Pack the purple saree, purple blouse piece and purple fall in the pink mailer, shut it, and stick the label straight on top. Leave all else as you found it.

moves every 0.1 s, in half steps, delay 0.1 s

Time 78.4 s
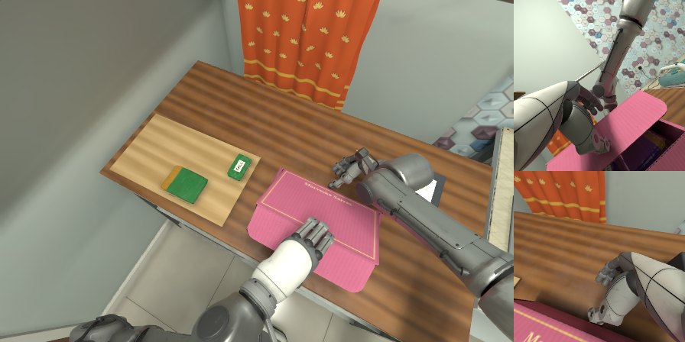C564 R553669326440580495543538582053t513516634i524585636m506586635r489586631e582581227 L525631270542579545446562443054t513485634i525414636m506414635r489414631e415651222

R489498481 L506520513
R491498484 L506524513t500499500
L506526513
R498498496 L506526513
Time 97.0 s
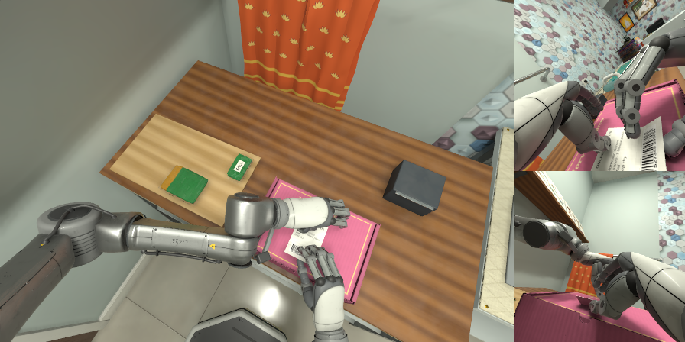C564 R523654268470546584524419553022t515530634i525569635m506569635r488570631e521651128 L539655287546589506412546488051t513482634i525415635m506414635r489414631e407621274

Rt500500501
Rt500499501 Lt497517500
hold
R501502502t500499500 Lt497518499
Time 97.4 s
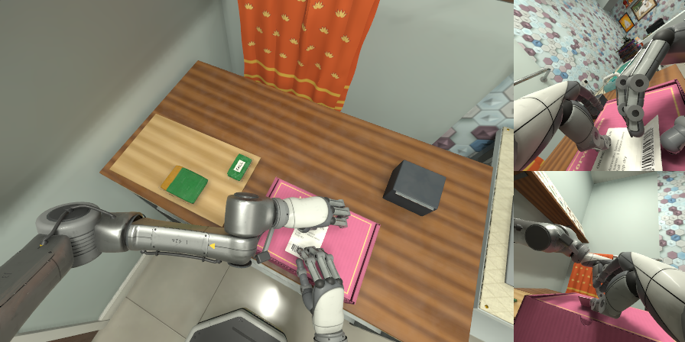C564 R522654267470546583524419553020t516533634i525569635m506569635r488570631e522651128 L539655287546589506412546489051t513482635i525415635m506414635r489414631e407621274

hold
R501500502 Lt497519499
Lt497519499
hold
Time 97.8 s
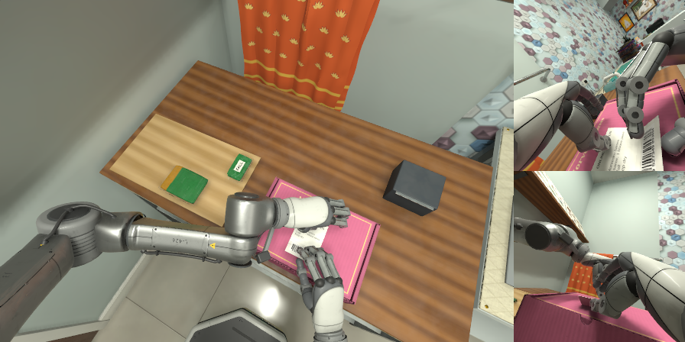C564 R522654267470546583524419553021t515532634i525569635m506569635r488570631e522651128 L539655287546589506412546489051t513482635i525415635m506414635r489414631e407621275

Lt497519498
R498498495 Lt497520498
R494498487
R493498484 Lt497518500
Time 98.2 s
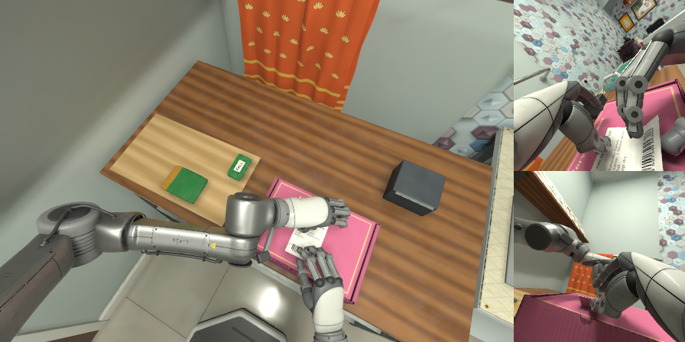C564 R522654267470546583524419553021t515532634i525569635m506569635r488570631e521651128 L539655287546589506412546489052t513483633i525415635m506414635r489414631e407621274

R490496482 Lt497517500
R489496481 Lt497516500
R489496481 Lt498515499
R494498487
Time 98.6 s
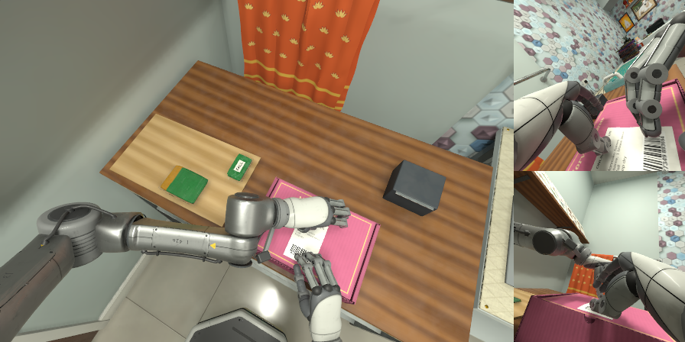C564 R520653263470546583524419553021t515532634i525569635m506569635r488570631e519650124 L539655287546589506412546489052t513483633i525415635m506414635r489414631e407621274

hold
Lt498514500
Lt498513501
Lt498511501
Lt498510501
R499498498 Lt498509500
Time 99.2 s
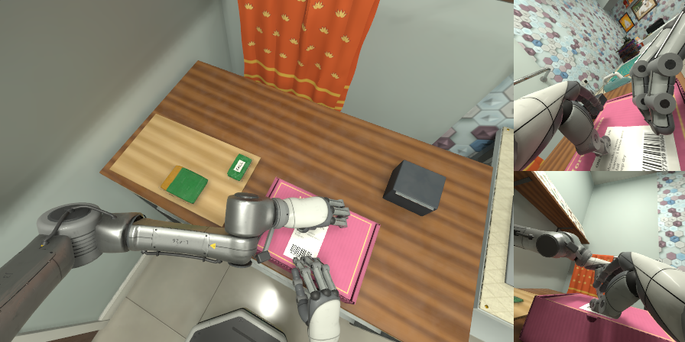C564 R520653262470546583524419553021t515532634i525569635m506569635r488570631e519650122 L539655287546589506412546489052t513482632i525415635m506414635r489414631e407621274

hold
R499500498 Lt499508500
Lt499508501
Lt499507501
hold
R511492491t499497500i500504500m500504500r500504500 L500508500t499506502
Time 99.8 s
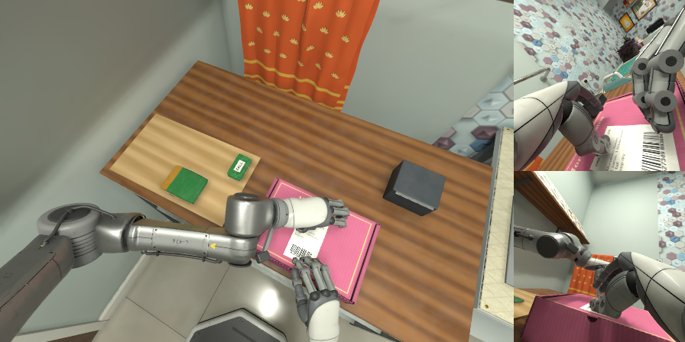C564 R519653261470546583524419554021t515532634i525569635m506569635r488570631e519649122 L539656287546589506412546489051t514482631i525415635m506414635r489414631e407621274

R533478477t499493500i500507500m500508500r500507500 L502500499
R554470468t498490500i500510500m500510500r500510500 L499496492t499505502
R565470469t498489500i500511500m500511500r500511500 L490496478
R568476477t498489500i500511500m500511500r500511500 L483498466
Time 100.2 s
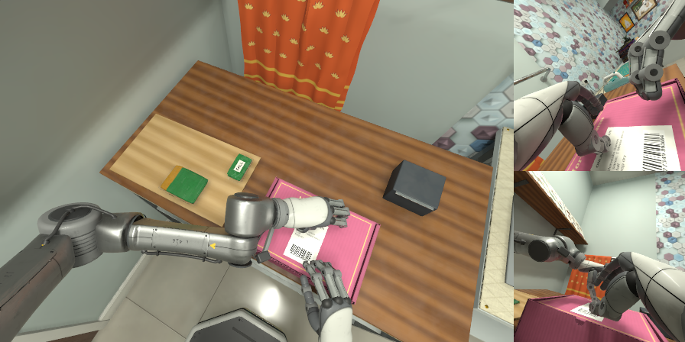C564 R526649257470546583524419554034t514525634i525576635m506576635r488577632e526649118 L539655287546589506412546489052t513483632i525415635m506414635r489414631e407622274

R571484487t498489500i500511500m500511501r500511500 L480500459
R572490495t498489500i500511500m500511501r500511500 L477500458t500502501
R575492496t498489500i500511500m500511500r500511500 L480502459500498500500
R575492498t498489500i500511500m500511500r500511500 L481502461t500501501
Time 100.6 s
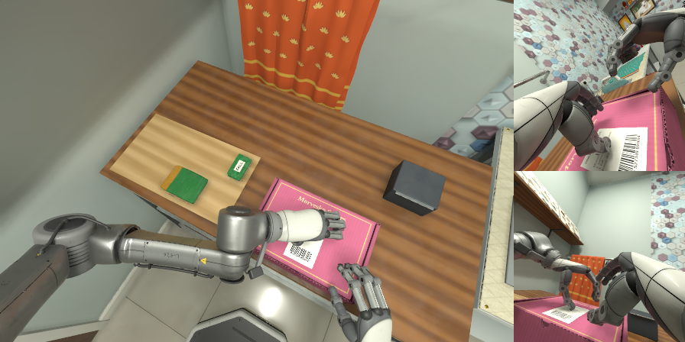C564 R542646254470546583524419554062t512512634i525590636m506590636r488591632e540646115 L535655279546588506412547489054t513485633i525415635m506414635r489414631e402625269

R575492496t498489500i500511500m500511500r500511500 L480502459
R575490496t498489500i500510500m500511500r500510500 L483504466
R575490496t498490499i500507500m500510499r501510500 L489508479
R575492496t499493499i500507500m500508500r501508499 L495510489
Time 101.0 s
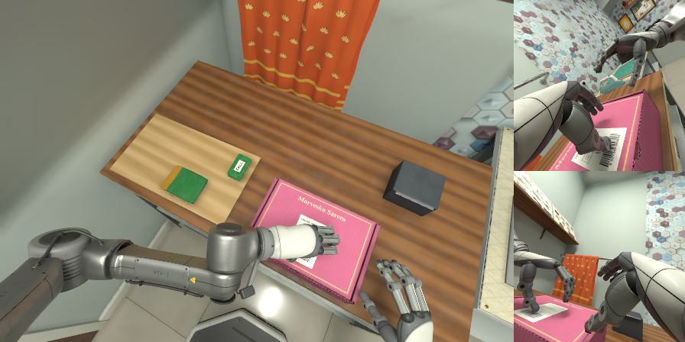C564 R559644254470546583524419554091t510497634i525605636m506605636r488605632e553643115 L531655271546588507412547488052t513483634i525415635m506414635r489414631e398629263

R574492498i500505499m500505500 L498510496
R558492498e534490507
R530494498 Lt499506501
Lt499507501
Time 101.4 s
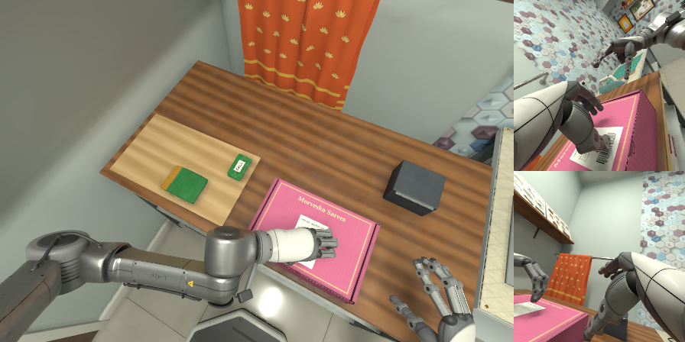C564 R574642253470546583524419554104t509490633i525610636m507613636r489613631e564640116 L530656270546589507412546488050t514480633i525415635m506414635r489414631e398630262

hold
Lt499508501
L499510498499500498500
L499506498t498510501i500499500m500499500r500499500
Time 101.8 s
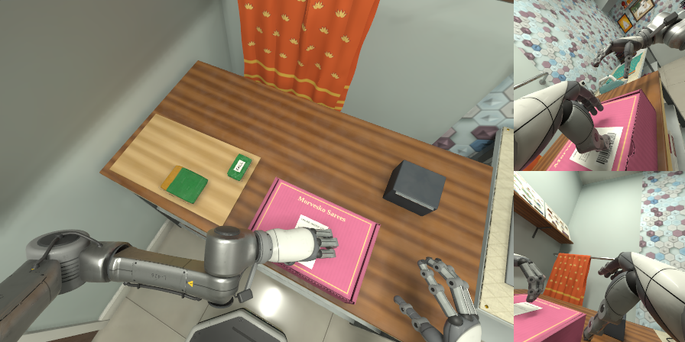C564 R575642253470546583524419553104t509490633i525609636m507613636r489613631e564640116 L530656270546589507412546488050t514480634i525415635m506414635r489414631e398630262

L491476504499496498500t498514500i500496500m500496500r500496500
L477440512498492496500t497520500i500492500m500492500r500493500e480482513
L451442528499482494500t498513499i500490500m500490500r500490500e456488493
L425468544501474493500i500489500m500489500r500489500e438506457
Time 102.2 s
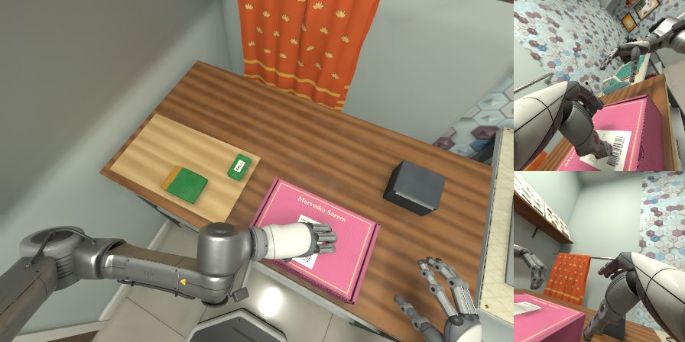C564 R575642253470546583524419554104t509490633i525609636m507613636r489613631e564640115 L527648273547588508414548484071t511496634i525409635m506408635r489408631e396628264

L412486549501470493500t499504500i500489500m500489500r500489500e431514436
L411490552499468492500t499506500i500489500m500489500r500489500e435514432
L414492553499466494500t499508500i500490500m500489500r500490500e444512431
L414494553501466493500t499508499i500496500m500491500r500491500e450512430
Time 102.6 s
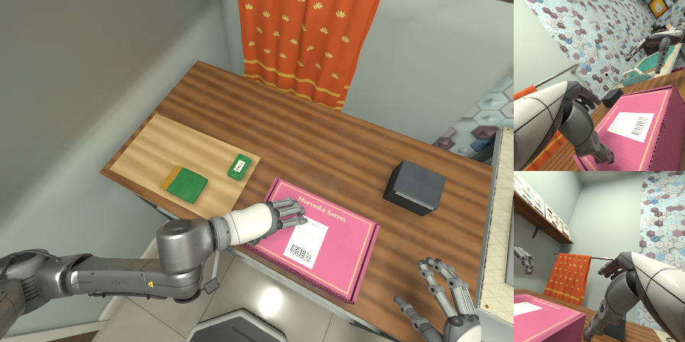C564 R575642253470546583524419554104t509490633i525609636m507613636r489613631e564640115 L508644284549585518422552465094t510504634i525394636m506394636r489394632e381629252

L414494553501466493500i500496499
L413492551501468493500
L413492551501468493500
R499500498 L417492550502468495500
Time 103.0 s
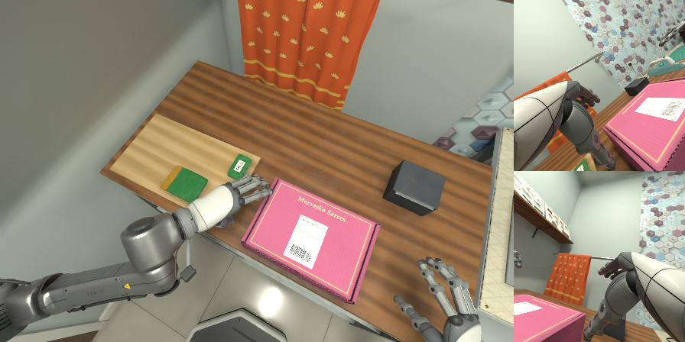C564 R575642253470546583524419554104t509490633i525609636m507613636r489613631e564640115 L490642296547583530436556447104t509510633i525388635m506387636r489387632e371631238

L446494532501478497500
hold
L499500503
L500500500
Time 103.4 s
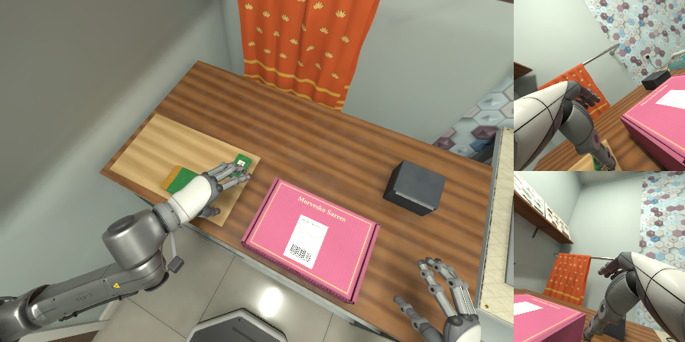C564 R575642253470546583524419554104t509490633i525609636m507613636r489613631e564640116 L480642302545582536444557440104t509510633i525388635m506387636r489387632e368632230

hold
hold
hold
hold
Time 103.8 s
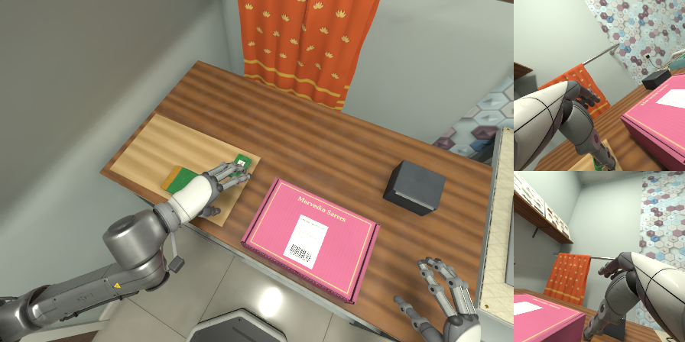C564 R575642253470546583524419554104t509490633i525609636m507613636r489613631e564640116 L480642303545582536444557440104t509510633i525388635m506387636r489387632e368633229

hold
hold
hold
hold
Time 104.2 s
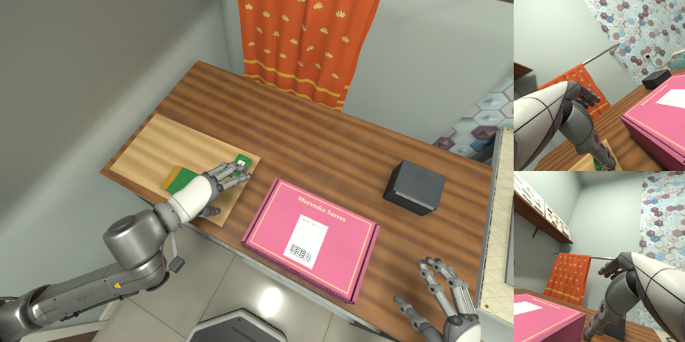C564 R575642253470546583524419554104t509490633i525609636m507613636r489613631e564640116 L480642303545582536444557440104t509510633i525388635m506387636r489387632e368633229

hold
hold
hold
hold
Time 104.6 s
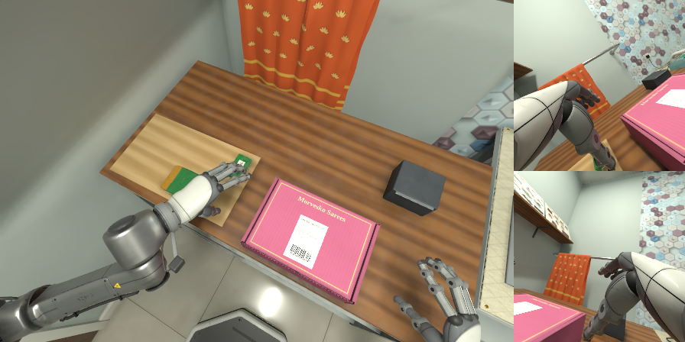C564 R575642253470546583524419554104t509490633i525609636m507613636r489613631e564640116 L480642303545582536444557440104t509510633i525388635m506387636r489387632e368633229

done
